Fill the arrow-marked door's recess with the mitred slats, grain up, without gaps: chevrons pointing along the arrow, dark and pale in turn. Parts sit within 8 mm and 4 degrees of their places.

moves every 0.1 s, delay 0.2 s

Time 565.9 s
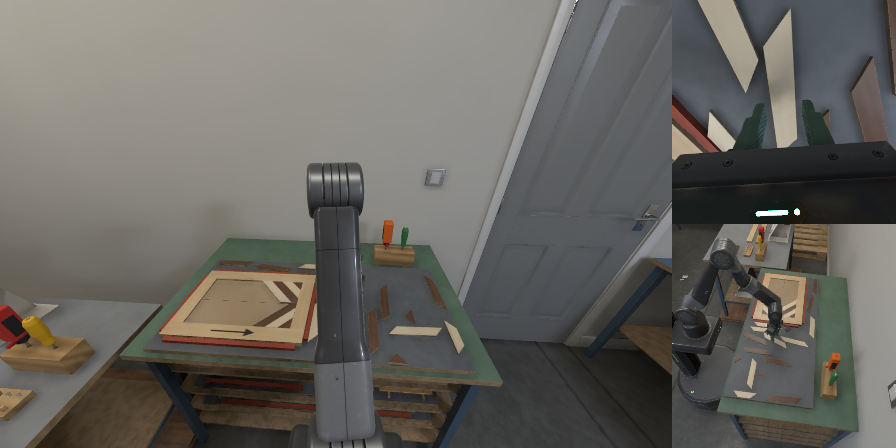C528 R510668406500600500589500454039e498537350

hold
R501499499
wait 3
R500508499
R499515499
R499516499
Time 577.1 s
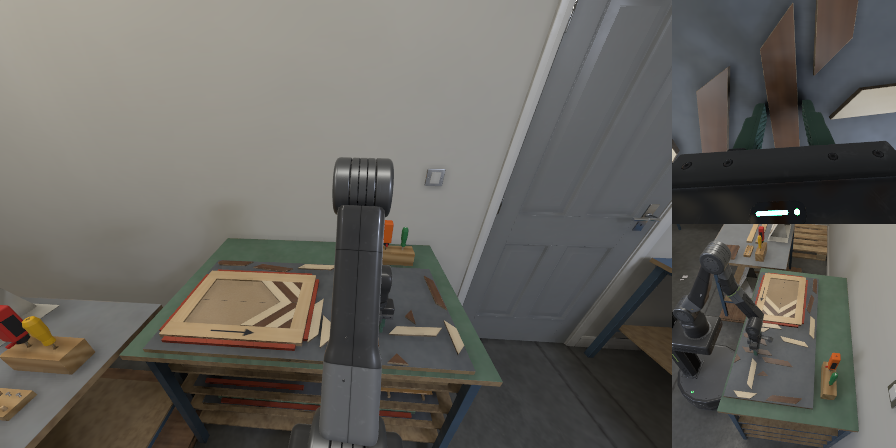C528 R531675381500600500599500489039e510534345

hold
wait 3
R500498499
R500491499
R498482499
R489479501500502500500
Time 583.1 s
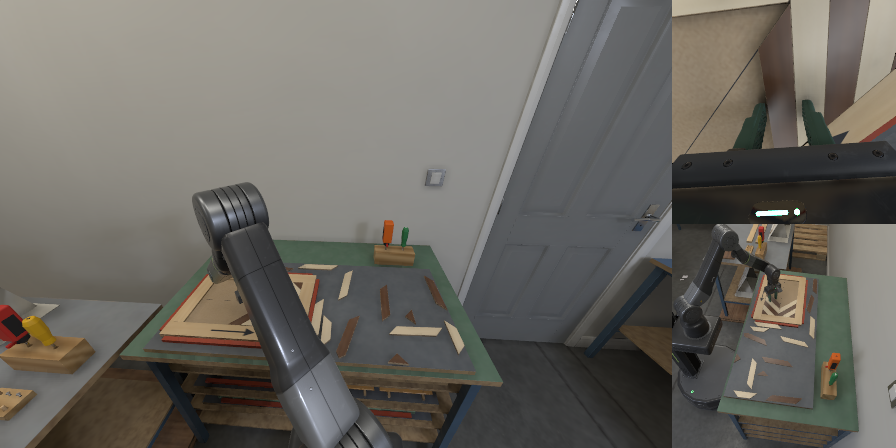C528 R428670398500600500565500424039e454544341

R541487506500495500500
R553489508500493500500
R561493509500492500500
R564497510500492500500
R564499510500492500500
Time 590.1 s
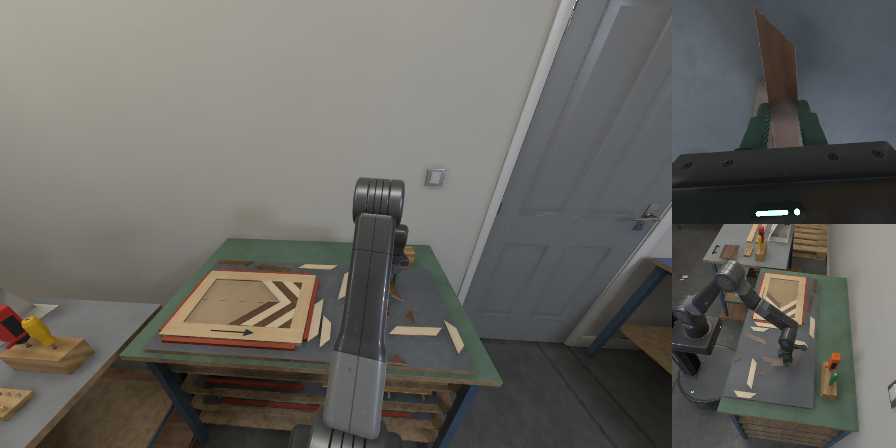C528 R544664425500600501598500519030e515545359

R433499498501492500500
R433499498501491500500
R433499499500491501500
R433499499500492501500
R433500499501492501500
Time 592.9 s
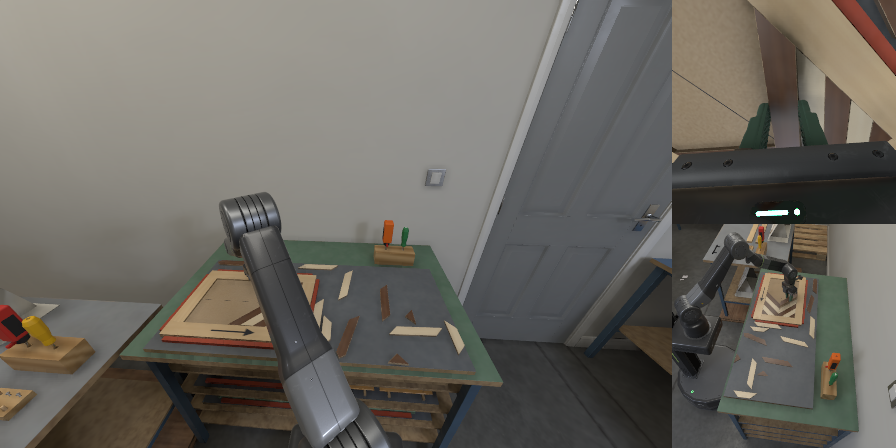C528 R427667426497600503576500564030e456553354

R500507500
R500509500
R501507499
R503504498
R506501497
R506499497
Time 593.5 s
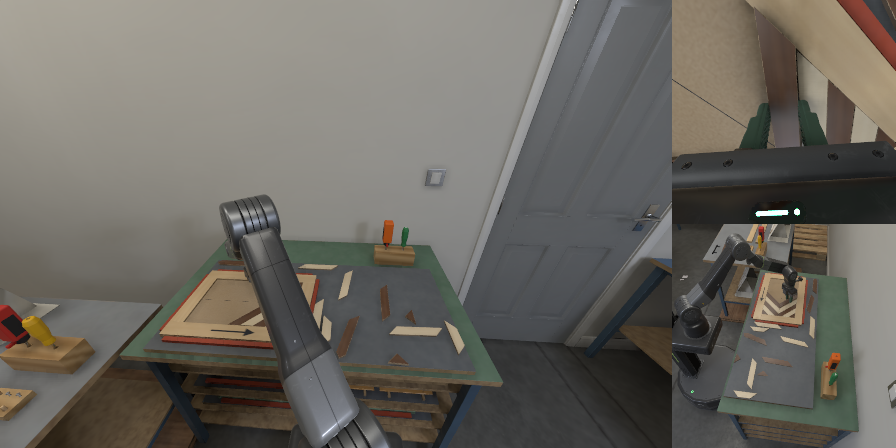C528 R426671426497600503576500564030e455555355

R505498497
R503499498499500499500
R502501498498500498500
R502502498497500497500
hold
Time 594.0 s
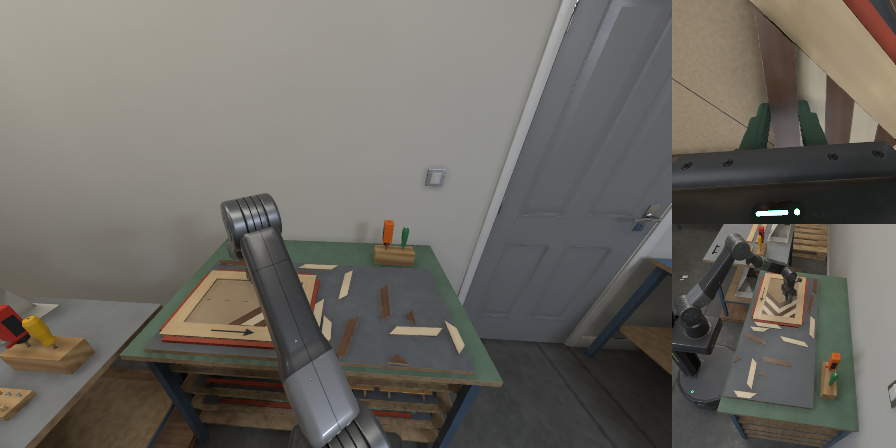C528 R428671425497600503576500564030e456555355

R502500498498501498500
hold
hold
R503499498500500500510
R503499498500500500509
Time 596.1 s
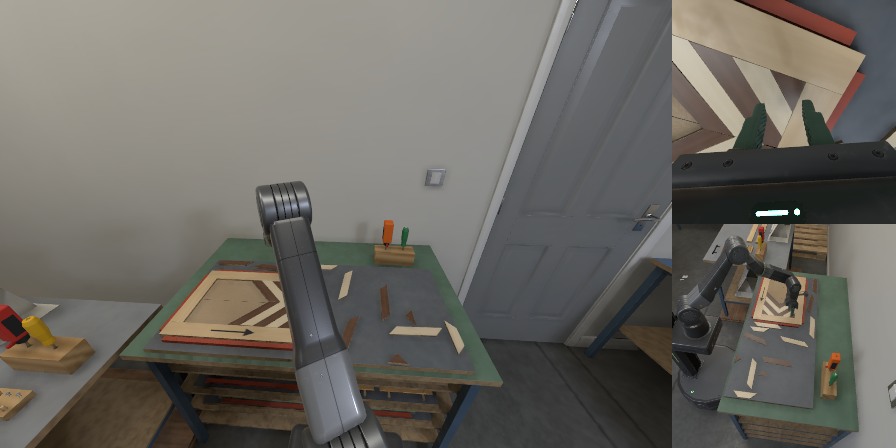C528 R467665430500600500597500526039e476548358

R565501509500520500500
R564503509500520500500
R557504508500518499500
R548505506500515499500
R533505504501511499500
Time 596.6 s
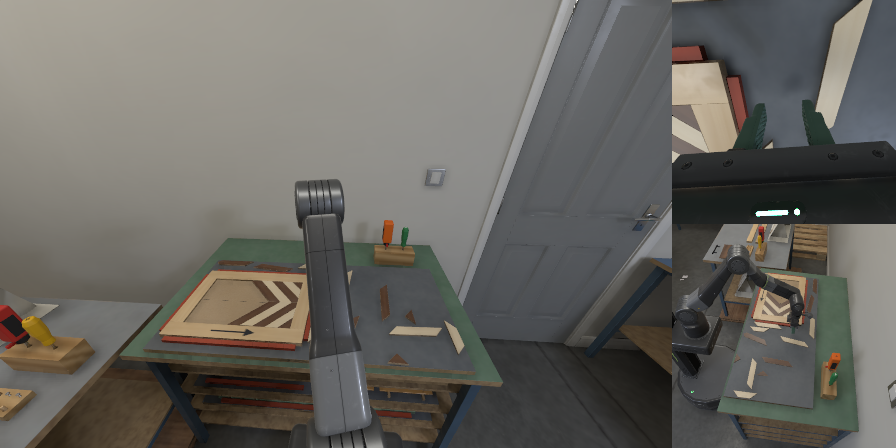C528 R501666435500600499599500489039e493549363

R521503503501507500500
R509500501
R503499499
R500499499
hold
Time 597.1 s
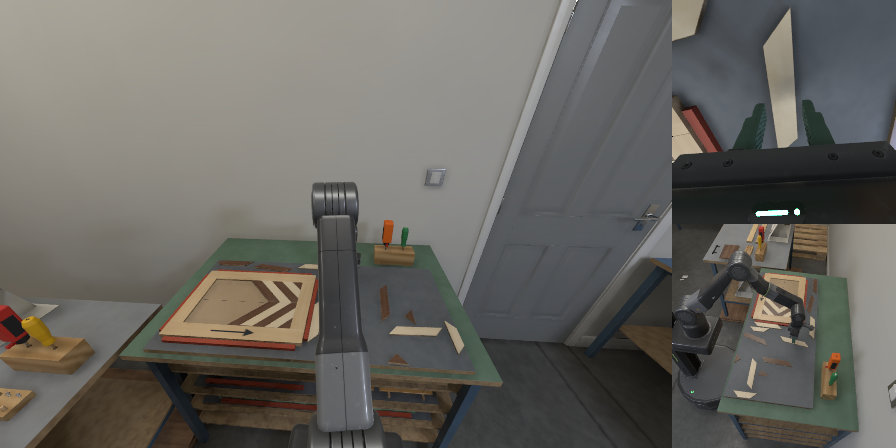C528 R511668436500600500597500478039e498550365

hold
hold
hold
R499500499
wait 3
R500507499
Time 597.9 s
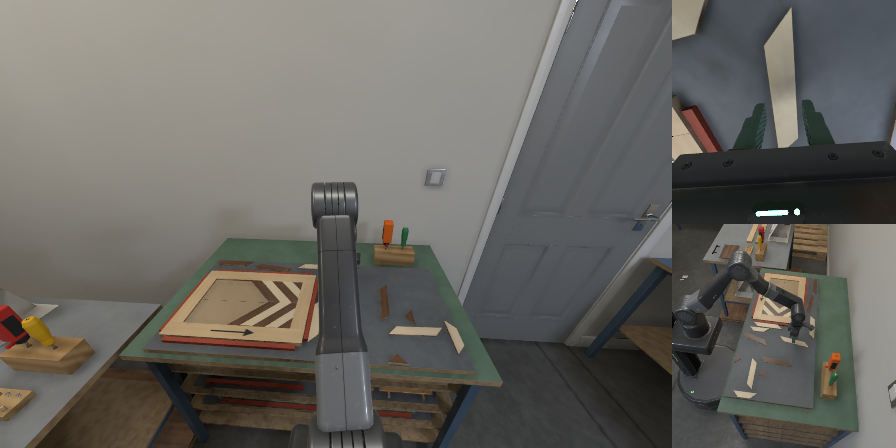C528 R511668436500600500597500478039e498550365

R500515500
R500516500
R501511500
R501506499
R500504498
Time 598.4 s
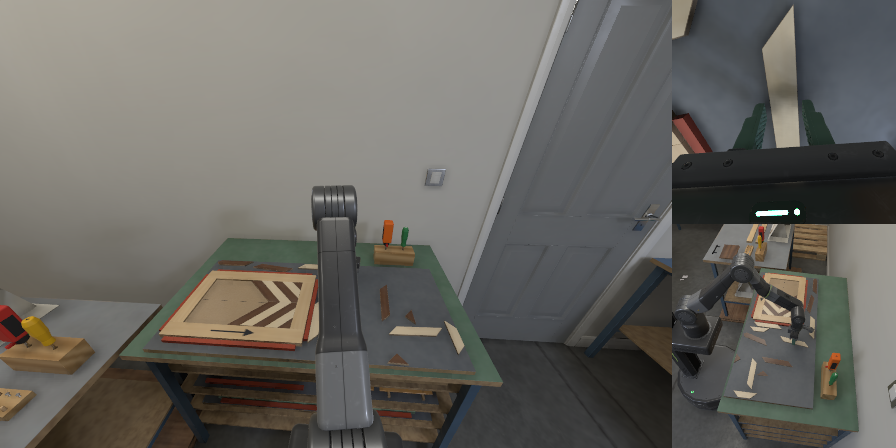C528 R511674436500600500597500478039e498554368

hold
R500500499
hold
hold
R500499499500500500461
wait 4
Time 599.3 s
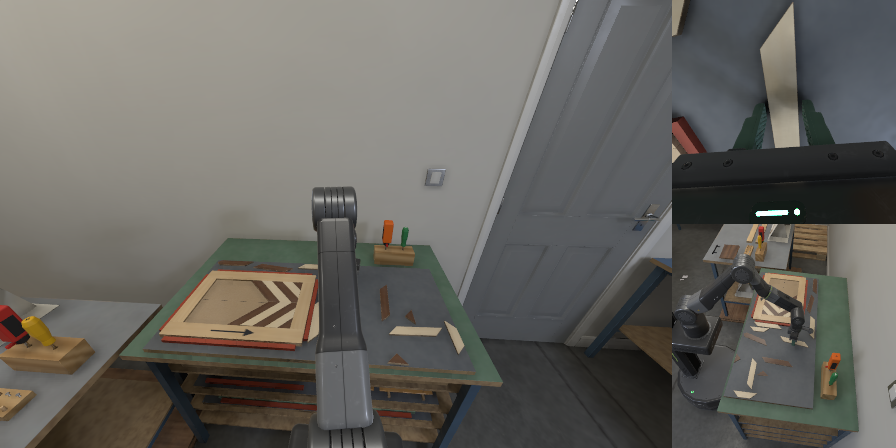C528 R511675436500600500597500478032e498554368

hold
R500494500
R500486500
R495480497500501500500
R485478492500503500500
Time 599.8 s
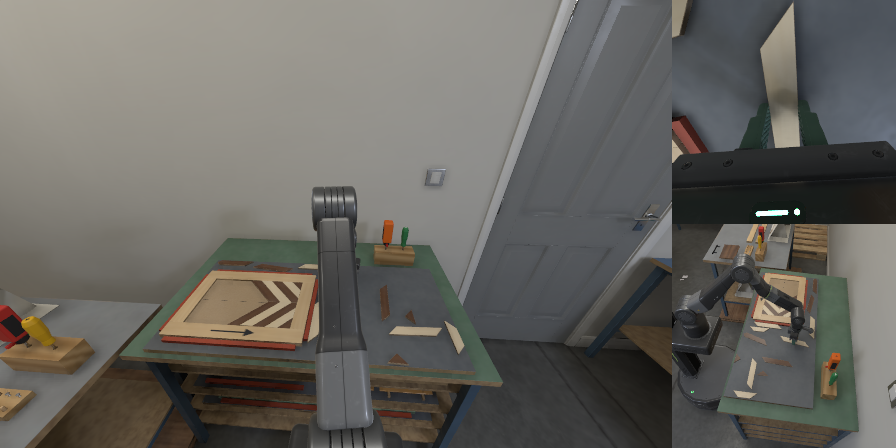C528 R511672436500600500597500477030e498553367

R470481487500506500500
R456487482500508500500
R446493478500510500500
R441497475500511500500
R438499474500512500500
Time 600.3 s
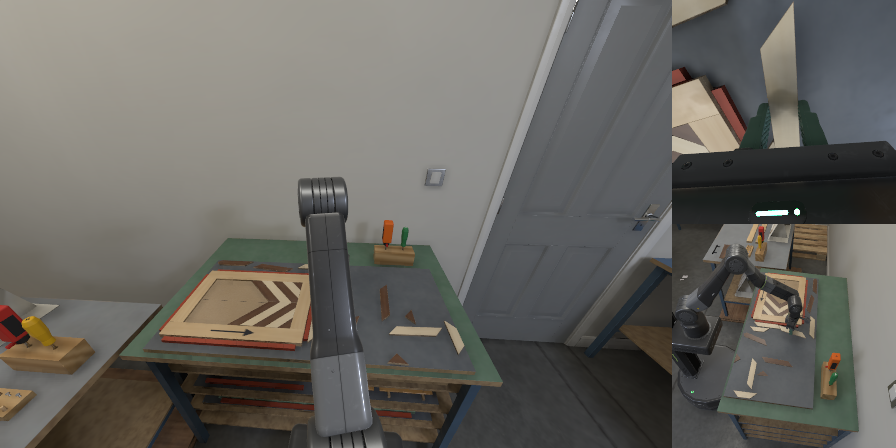C528 R493665430500600500594500466030e488545359

R437499474499512500500
R437500474499512501500
R438499474500512501500
R438499474500512501500
R438499474500511501500
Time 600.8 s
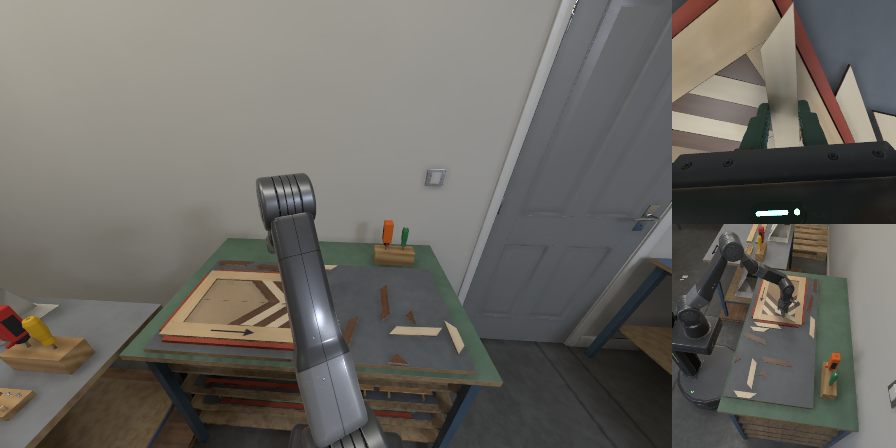C528 R459665417501600500584499446030e471542350

R438501474500511501500
R438502474500512500500
R442504476500512500500
R449505479500510501500
R462504483500507501500
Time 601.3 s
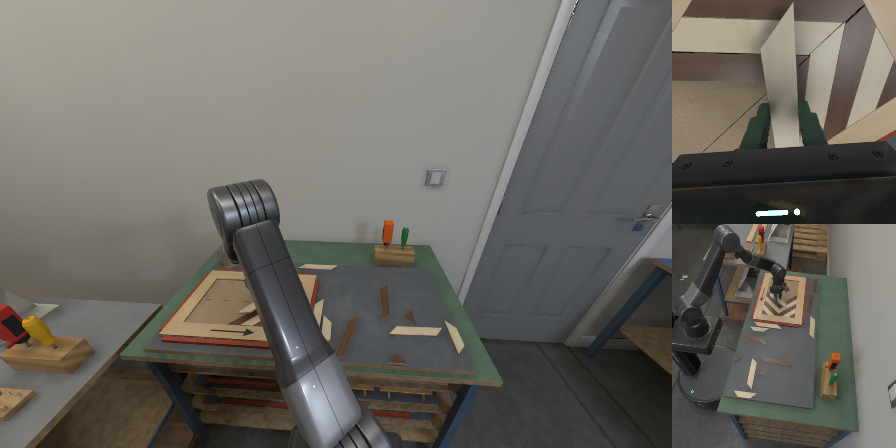C528 R425666404501600500570499429030e455545343

R475502489500505501500
R487502494
hold
R500499499
hold
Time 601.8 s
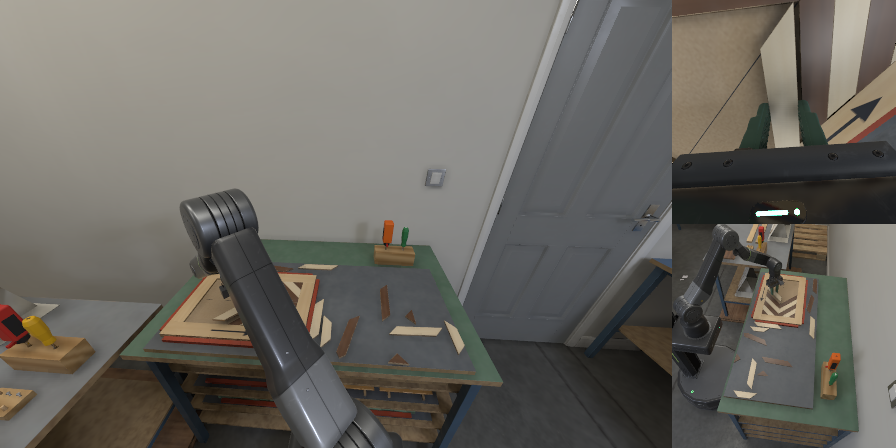C528 R413668399500600500564500423030e448547340

hold
hold
hold
R502499499
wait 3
R500503499
R500507500
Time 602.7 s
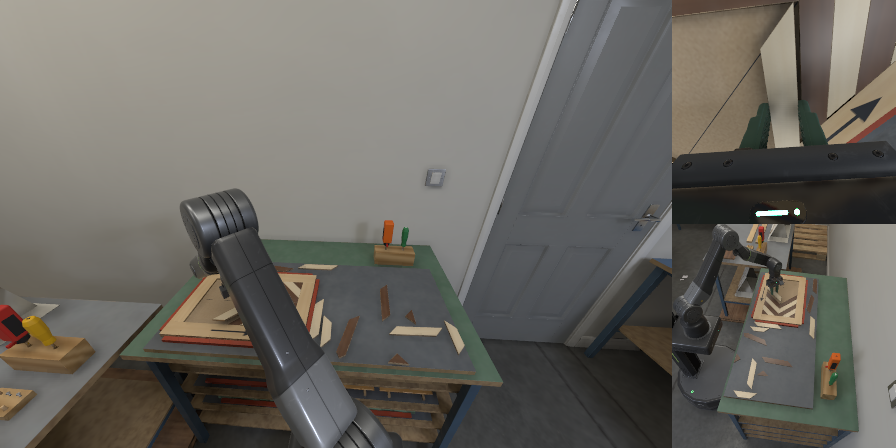C528 R413668399500600500564500424030e448547340

R500508500
R501506499
R503504497
R505501496
R505499497
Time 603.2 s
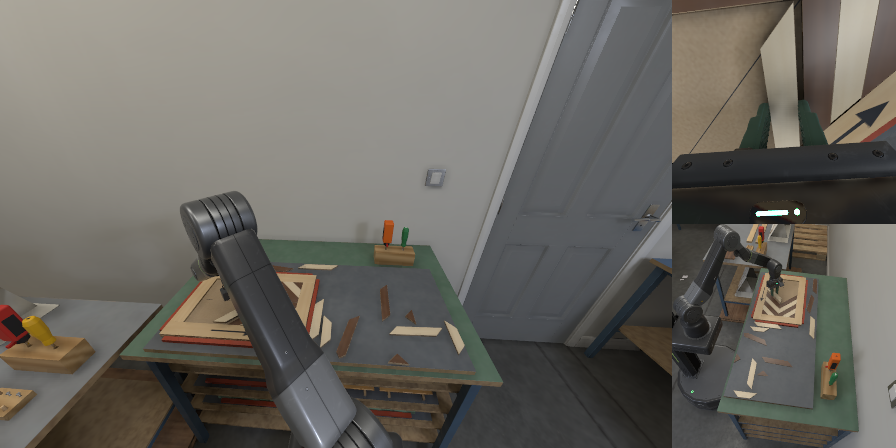C528 R413671399500600500564500424030e447549341

R504499497
hold
hold
R501499498500500500510
R501499498500500500509
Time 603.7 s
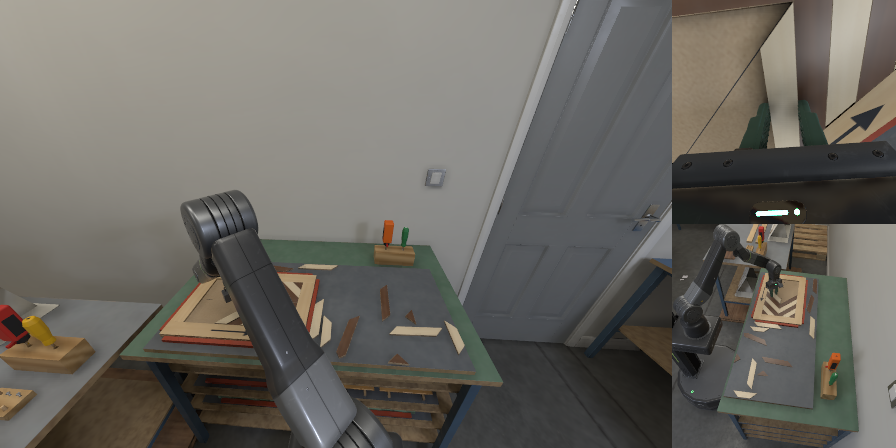C528 R414671398500600500564500423030e448548341

hold
hold
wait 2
R508493499500501500500
R517488498500502500500
R530485496500504500500
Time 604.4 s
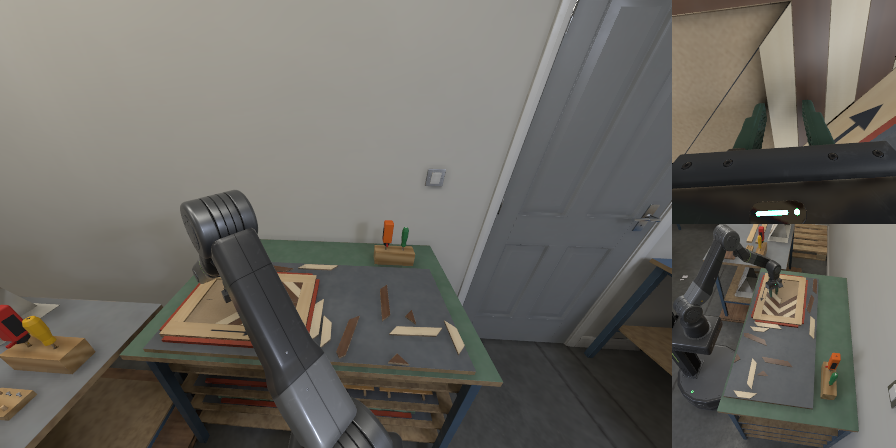C528 R415671398500600500564500423039e449547341

R541487494500506500500
R553490493500508500500
R562493492500509500500
R565496492500509500500
R565498492500509500500
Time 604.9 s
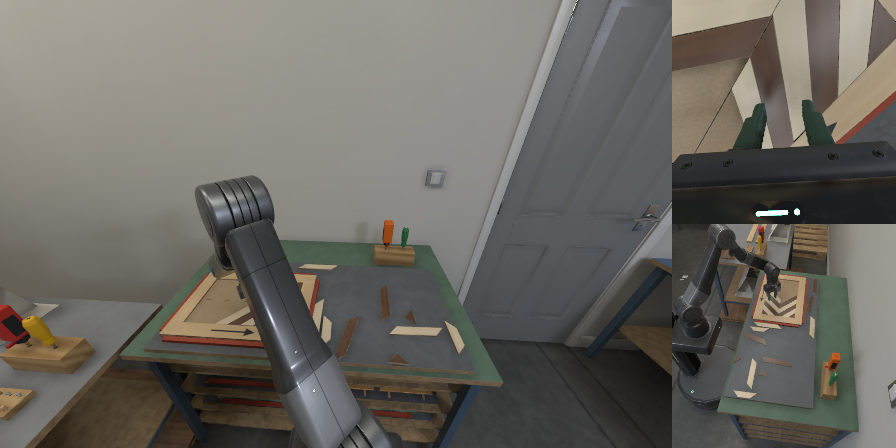C528 R439665395500600500554500416039e462537338

R565499492500509499500
R566499492500509499500
R566500492500509499500
R565500492500509499500
R565499492500509499500
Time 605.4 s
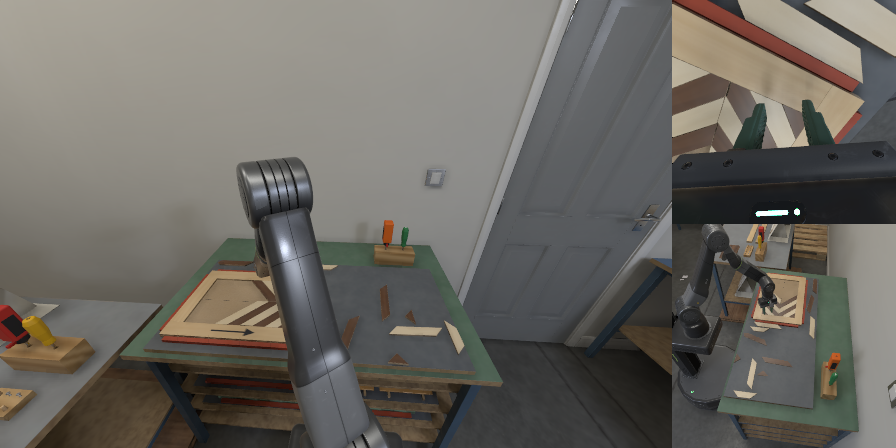C528 R470665391499600500541500409039e479531337

R565499492500509500500
R566500492500510500500
R566500493500510499500
R565499492500509499500
R565499492500509499500
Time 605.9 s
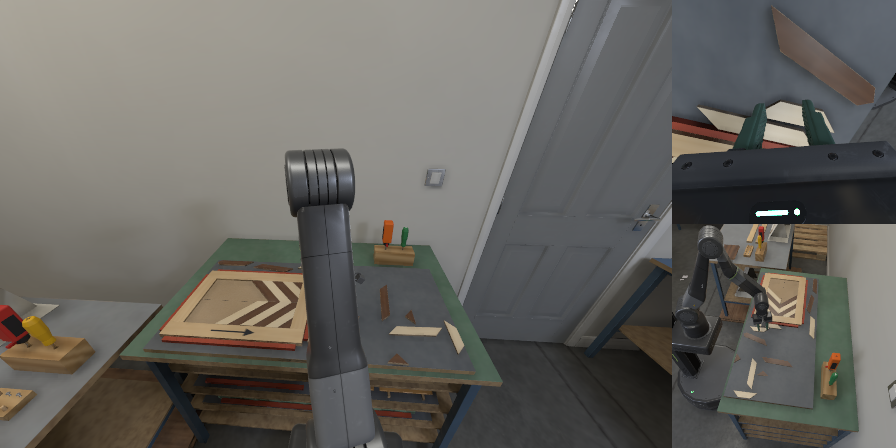C528 R504665386499600500524500403039e497528337

R566500492500509499500
R566500493500509499500
R565502493500509499500
R564503493500509499500
R557505494500508499500
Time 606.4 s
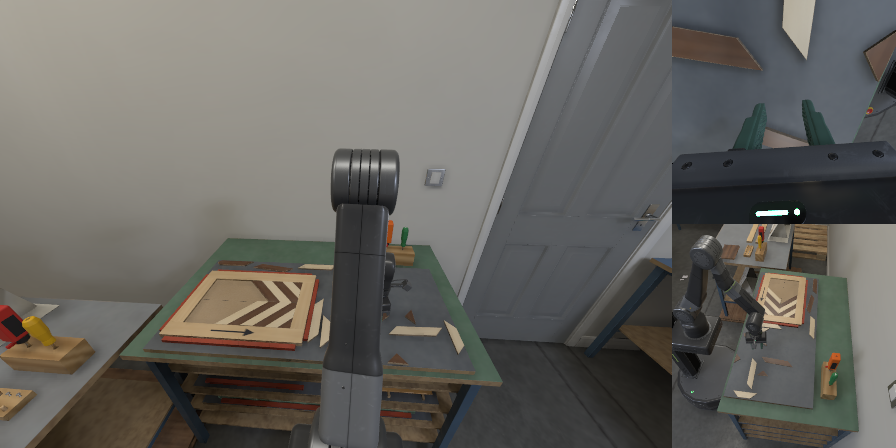C528 R539665381499600500507500400039e515529338

R548505495500507499500
R534504496500505499500
R521503497
R509501499500501499500
hold
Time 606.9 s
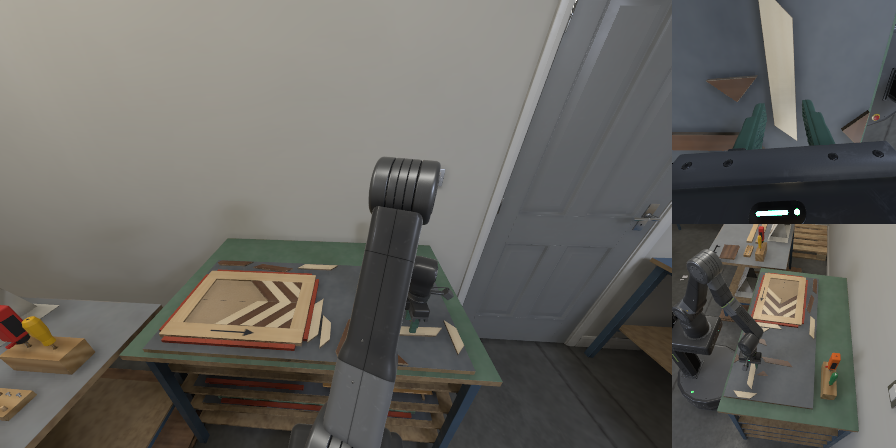C528 R564667378499600500495500400039e528533339

R500499500500500499500
hold
R499501499
R498508500
R498515500
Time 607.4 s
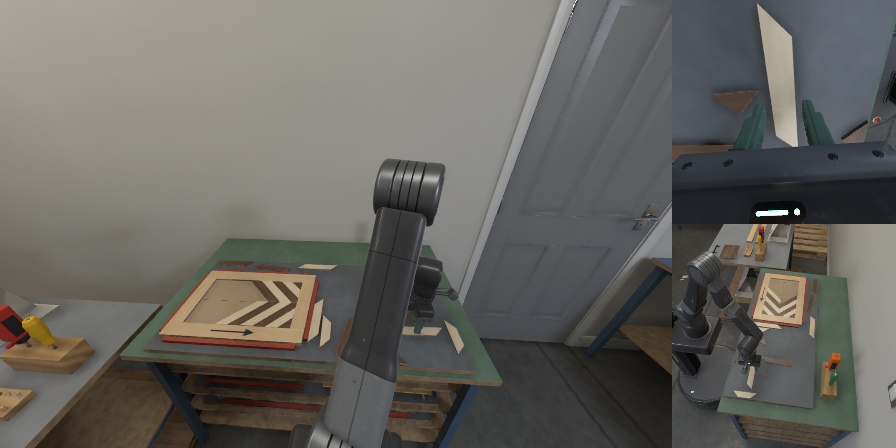C528 R566668378500600500494500400039e528534340

R499515500
R499511499
R499507499
R500504499
hold
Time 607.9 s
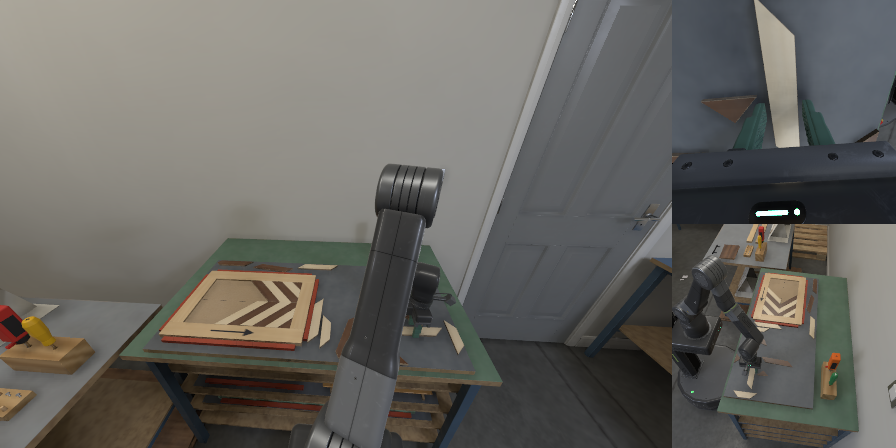C528 R565675378500600500494500400039e530537344

hold
R499499499
hold
hold
hold
R498499499
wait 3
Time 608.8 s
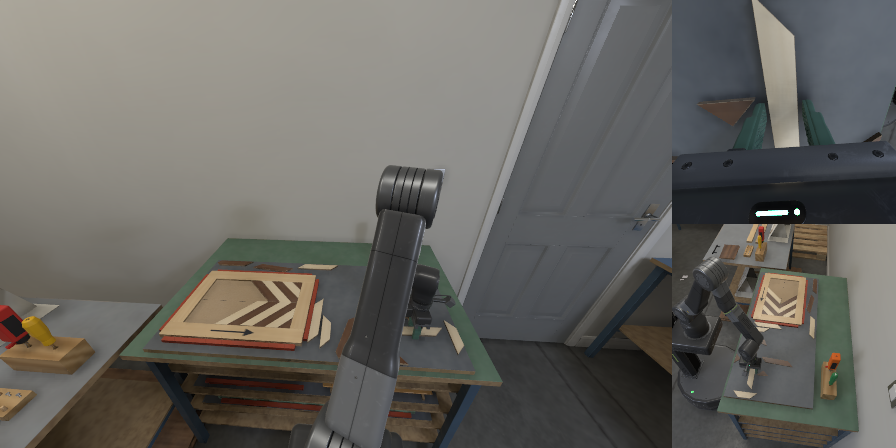C528 R565675378500600500494500400039e530537344

R499499499500500500461
hold
hold
hold
hold
hold
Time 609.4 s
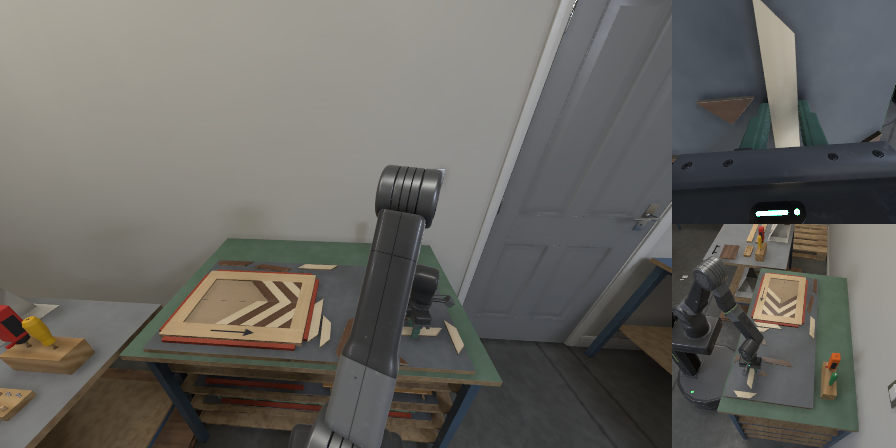C528 R565675378500600500494500400030e530537344

R500493500
R499482500
R494474502500502500500
R485473506500504500500
R473478514500508500500
R460484521500512501500
R451491526500515501500
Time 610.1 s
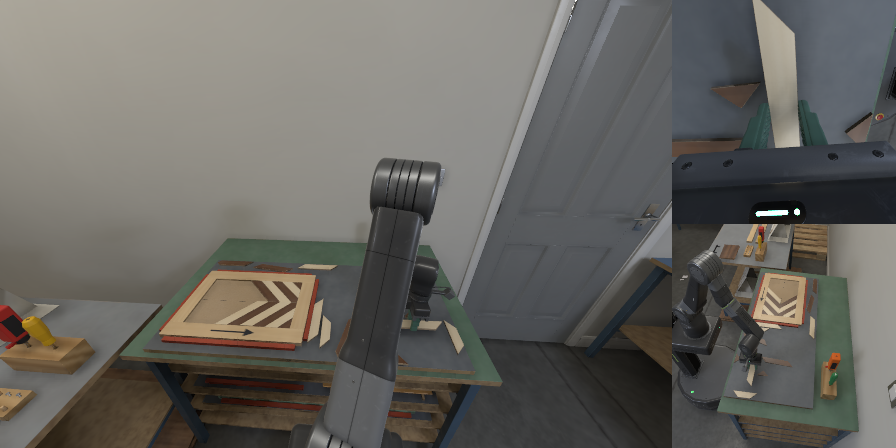C528 R559664382500600500488500401030e523531338

R446496528501516501500
R444499530501517501500
R443499531501517502500
R443500531501517502500
R443500530501518502500
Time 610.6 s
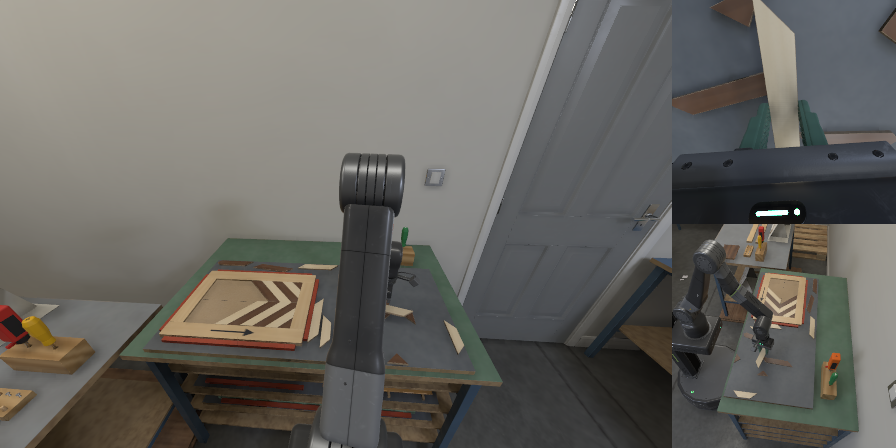C528 R531661398499600500459500409030e509532343

R443501531501518501500
R443502531501517501500
R447504528501516501500
R454505525501514501500
R465505519501511501500
